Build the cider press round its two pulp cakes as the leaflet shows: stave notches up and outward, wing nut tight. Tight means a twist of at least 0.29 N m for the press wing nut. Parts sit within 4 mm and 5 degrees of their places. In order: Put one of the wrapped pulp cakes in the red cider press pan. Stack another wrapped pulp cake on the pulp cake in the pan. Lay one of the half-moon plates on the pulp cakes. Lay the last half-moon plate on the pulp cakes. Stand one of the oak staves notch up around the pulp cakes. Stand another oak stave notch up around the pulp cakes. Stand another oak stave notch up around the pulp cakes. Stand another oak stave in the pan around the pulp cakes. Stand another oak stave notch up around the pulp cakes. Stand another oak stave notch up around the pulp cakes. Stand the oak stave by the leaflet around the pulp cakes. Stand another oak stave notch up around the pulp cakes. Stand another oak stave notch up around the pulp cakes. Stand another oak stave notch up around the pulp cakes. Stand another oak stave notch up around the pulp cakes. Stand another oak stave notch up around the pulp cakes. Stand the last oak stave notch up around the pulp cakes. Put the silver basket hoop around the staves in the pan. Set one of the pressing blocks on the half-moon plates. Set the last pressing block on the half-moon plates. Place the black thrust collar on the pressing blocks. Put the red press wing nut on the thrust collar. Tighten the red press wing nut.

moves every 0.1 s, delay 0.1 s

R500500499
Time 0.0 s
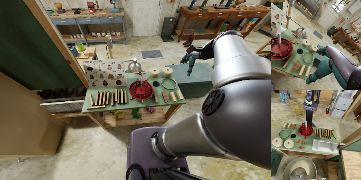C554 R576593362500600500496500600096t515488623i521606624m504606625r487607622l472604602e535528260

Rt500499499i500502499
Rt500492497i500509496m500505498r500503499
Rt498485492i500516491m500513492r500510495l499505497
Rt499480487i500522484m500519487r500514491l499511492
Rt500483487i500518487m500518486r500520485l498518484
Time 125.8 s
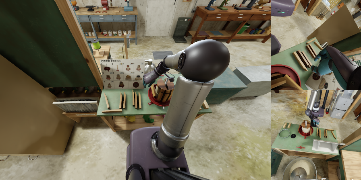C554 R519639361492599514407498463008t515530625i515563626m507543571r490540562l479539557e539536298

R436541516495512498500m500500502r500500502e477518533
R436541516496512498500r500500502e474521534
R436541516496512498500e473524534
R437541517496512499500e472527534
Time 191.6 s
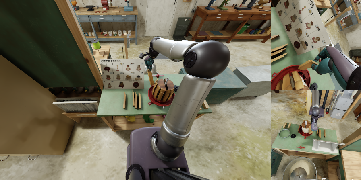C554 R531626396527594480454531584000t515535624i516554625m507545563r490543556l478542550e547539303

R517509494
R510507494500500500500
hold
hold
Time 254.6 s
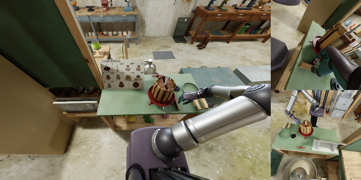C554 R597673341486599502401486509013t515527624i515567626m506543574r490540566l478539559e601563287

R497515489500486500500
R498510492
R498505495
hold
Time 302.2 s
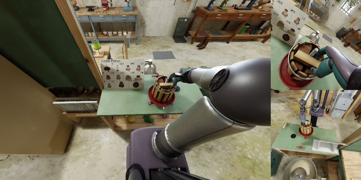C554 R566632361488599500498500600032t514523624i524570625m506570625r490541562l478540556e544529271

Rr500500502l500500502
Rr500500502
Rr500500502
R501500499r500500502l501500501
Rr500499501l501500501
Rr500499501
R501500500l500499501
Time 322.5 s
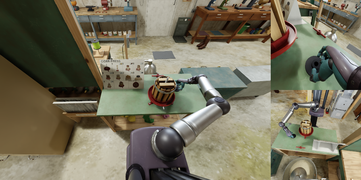C554 R606690397468593480447500585029t516517607i516578607m506544574r490540566l479539559e612616306

R500506499
Ri500495500
Rt500499500i500495500
R499501499t499496500i500495500
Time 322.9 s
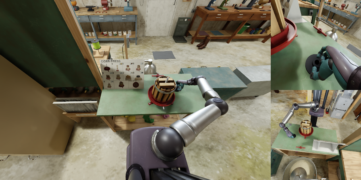C554 R606692397468593481447499585020t517522606i517571608m506544573r490540566l479539559e612617307

Ri501495500
Rt499498500i500501500
Rt500506499i501496498m500500499r500500499l500500499
Rt501513497i502490495m500500497r500500497l500500497
Rt501517495i502485493
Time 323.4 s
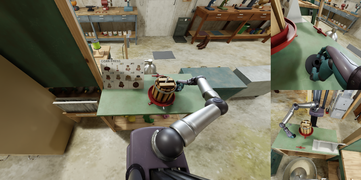C554 R606692397468593481447500585019t517522606i517567607m506544573r490540565l479539559e612617307

Rt501514496m500500497r500500497l501501497
Rt501516495i503484493m500500497r500500497l501501498
Rm500500497l501501498
Rm500500497r500500497l500500498
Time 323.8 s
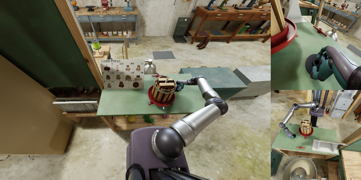C554 R606692397468593480447500585017t517524606i517568607m506544569r490540562l479540556e611617307

Rm500500497l500500498
Rm500500497r500501497l500500498
R498498499
R498493499m500501498r500501498l500501498
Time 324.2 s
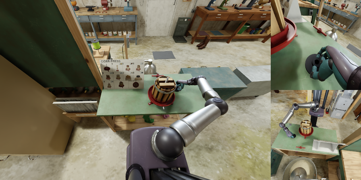C554 R606692397468593481447500585017t517524606i518568608m506544565r490541558l479540553e611617307

R498484499
R498473498500501500500t501513495i502485493m500501498r499501499
R498460497t501514494i502484492l500501499
R496451496500503500500t501515494r499501499
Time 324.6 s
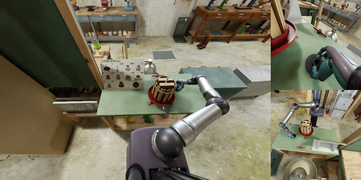C554 R606688396468593480447500585017t517524607i518568608m506545563r490541557l478541551e612612305

R492445495500503500500r500502499e505465483
R490442494500504500500e505465481
R488442492500504500500e503463480
R487442492500504500500
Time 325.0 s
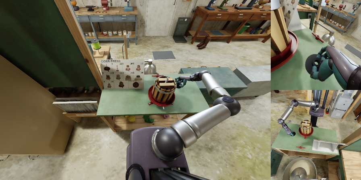C554 R604674395468593481450500586017t517524607i517568608m506545562r490543556l478542551e614604301

R486442491500504500500
R486442491500504500500
R485442490500504500500
R485443490500504500500
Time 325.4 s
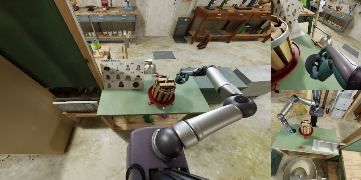C554 R599654393467593483454500589017t517524607i517568608m506545562r490543556l478542551e613588293

R485443490500504500500
R485443490500504500500e491467483
R485443490500504500500
R484443490500504500500
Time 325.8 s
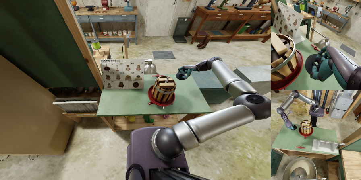C554 R596638390467593485458500591017t517524607i517568608m506545562r490543556l478542551e611579289

R482444488500504500500
R478446486500504500500
R472453482500505500500
R465463478500504500500
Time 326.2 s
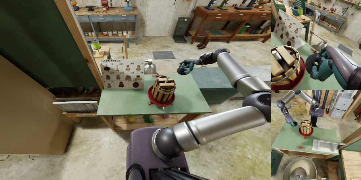C554 R589619387466593486462500593017t517524607i517568608m506545562r490543556l478542551e605566281

R458476474500504500500e484471469
R453487471500504500500
R451494469500504501500
R450497469500504501500
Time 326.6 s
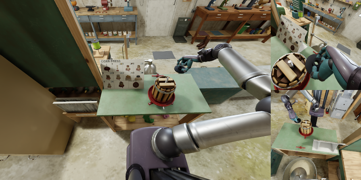C554 R579612380465593488466500594017t517524607i517568608m506545562r490543556l478542551e601559274

R452500470500504501500
R454504472500503500500
R463509477
R475513484
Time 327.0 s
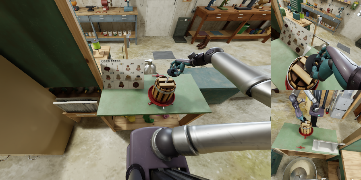C554 R563612371464593490470499595017t517524607i517568608m506545562r490543556l478542551e595551264

R488513491500501500500
hold
hold
hold
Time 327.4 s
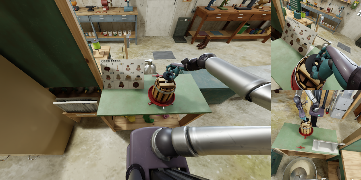C554 R557616367464593490471499596017t517524607i517568608m506545562r490543556l478542551e593549261

R499499499
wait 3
R500503500499500501500
R500508500499500502500
R501511501
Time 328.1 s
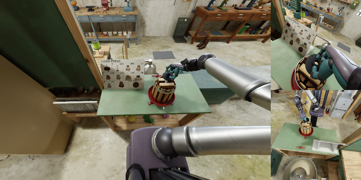C554 R557617367464593490472500596017t517524607i517568608m506545562r490543556l478542551e593549261

R500511500
R500511499
R499511499
R499513499
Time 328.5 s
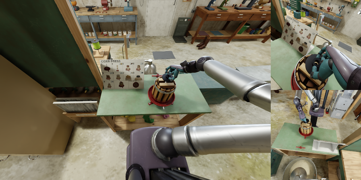C554 R557621368463592489472500596017t517524607i517568608m506545562r490543556l478542551e595551263

R499515500
R500517499
R500518499
R499516499
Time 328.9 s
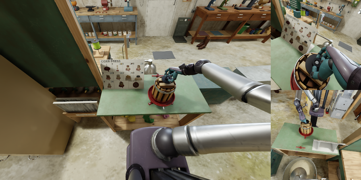C554 R557626368463592489472500596017t517524607i517568608m506545562r490543556l478542551e596553264

R499512499
R499506499t500515493
hold
hold
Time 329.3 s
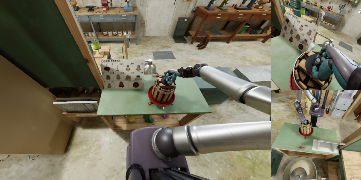C554 R557630368463592489472500596017t517524607i517568608m506545562r490543556l478542551e598554265

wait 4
R499502500t500508497i502491497
Rt500500501i500499500
Rt500498500i500502500
R499502500t499495501i499504500
Rt498493500i499508499m500499503r500499502l500499501
Rt498493500i499508499m500499506r500496504l501497503
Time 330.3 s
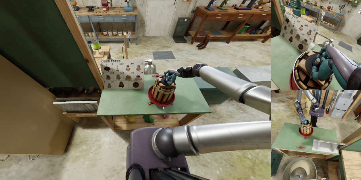C554 R557630368463592489472500596021t517522607i517570608m506545562r490543556l478542551e598554266

Rt497494500i499507500r500499505l500499504
Rt498495500i499505500m500500506r500499503l500499503
R500500498i500500501m500500506r500501505l501499506
R500496498t500501500i500498500m500500505r500499505l501499505
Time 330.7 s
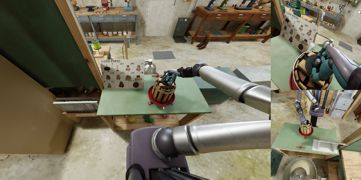C554 R557630368463592489472500596028t516518607i516578607m506544570r490541561l478540555e598554266

R500490498t500507498i501492498m500500501r500500503l501500502
R500481499t501513497i502488496m500500497r500500498l500501498
R500473499t501500500i500500501m500500501r500500501l500500501
R500467499t500495501
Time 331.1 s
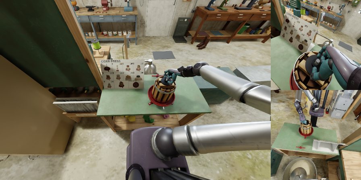C554 R557627368463592489472500596016t516525605i517569605m506544571r490541563l479540557e596553264

R500468499i499507502r500500502l500500502e492493492
R499471499r500500501l500500501
R499480499
hold
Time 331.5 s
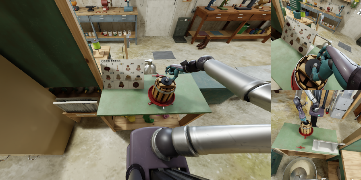C554 R557617368463592489472500596026t516518606i516575607m506544574r490541565l478539559e594550262

hold
hold
hold
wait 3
R500500500
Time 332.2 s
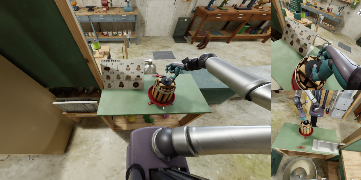C554 R557616368463592489472500596026t516518606i516576607m506544574r490541566l478539560e594550262

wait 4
Rt501499504i500503506m500500505
Rt502491513i501513515m499501521
Rt499481517i503523517m498522542
Rt499473512i505524510m500555545
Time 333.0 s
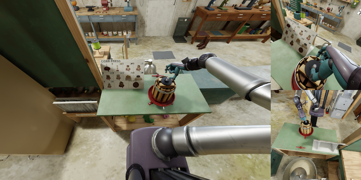C554 R557616368463592489472500596035t518513615i516585619m506543587r490541566l478539560e594550262

Rt500479504i505512503m501554529
Rt499488500i505505500m502541509
Ri503502499m501518500
hold
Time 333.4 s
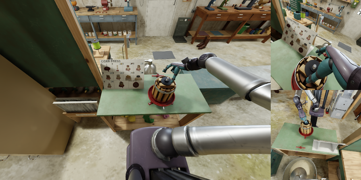C554 R557616368463592489472500596096t516488623i523604625m506601626r490541566l478539560e594550262

Rt499501500i501500500m500500499
R500499504500501500500t500512501i500490500m500489500
R501499512500503499500t500516501
R502499526501506497500t500514501i500492499m500488500
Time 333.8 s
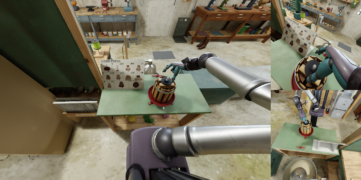C554 R557616369463592489473500596082t515498624i523593626m506597626r490541566l478539560e593550263

R503500541501509495500t500512500i500492499m500488500
R504499555501512494500t500513500i500489500m500488500
R505499566501514493500t500506500i500488500m500488500
R506499572502515492500t500504500i500495500m500495500
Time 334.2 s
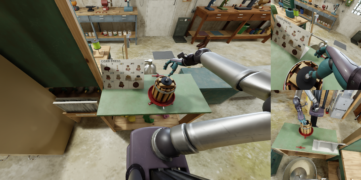C554 R559616382466594493481501598057t515512625i523584626m506584626r490541566l478539560e591548271

R506499575502516491500t500503500i500495500m500495500
R505506574502516491500e476505562
R505516571501516491500t500499500i501500500m500499500
R504533563501516491500t500507499i500496499m500495499r500500499l501500499
